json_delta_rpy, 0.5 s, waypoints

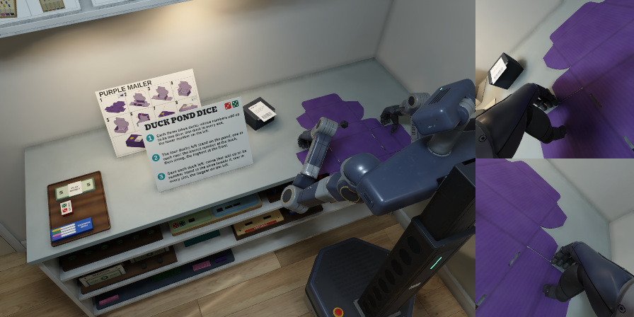R 465 -272 18, -15 0 -99, 99 0 -15, 47, tips 15 15 125, 21 75 125, 4 79 125, -12 79 122, -28 81 109. L 466 124 19, -15 0 -99, -99 -1 15, 46, tips 15 -15 125, 21 -74 125, 4 -79 125, -12 -79 122, -28 -81 109. Base. Camera -450 803 1290, 60 -21 -77, -35 -94 -1

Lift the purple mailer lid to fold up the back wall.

{"right": {"position": {"x": 28.5, "y": -0.7, "z": 38.8}, "rotation": {"roll": 6.4, "pitch": 8.6, "yaw": -2.7}, "grip": 0.32, "thumb": {"thumb_x": 0.0, "thumb_y": 4.3, "thumb_z": 0.1}, "index": {"index_x": -0.2, "index_y": -0.7, "index_z": 0.6}, "middle": {"middle_x": 0.0, "middle_y": -4.4, "middle_z": 1.0}, "ring": {"ring_x": 0.0, "ring_y": -4.0, "ring_z": 0.0}, "little": {"little_x": 0.0, "little_y": -4.2, "little_z": 0.0}}, "left": {"position": {"x": -22.7, "y": -54.2, "z": 30.0}, "rotation": {"roll": -0.1, "pitch": -8.7, "yaw": -2.2}, "grip": 0.28, "thumb": {"thumb_x": 0.1, "thumb_y": -8.9, "thumb_z": 0.0}, "index": {"index_x": 0.0, "index_y": 12.3, "index_z": 0.2}, "middle": {"middle_x": 0.0, "middle_y": 9.4, "middle_z": 0.5}, "ring": {"ring_x": 0.0, "ring_y": 10.1, "ring_z": 0.0}, "little": {"little_x": -0.1, "little_y": 8.2, "little_z": 0.0}}, "base": {"forward": -0.2, "left": 0.0, "turn_left": 0.0}}
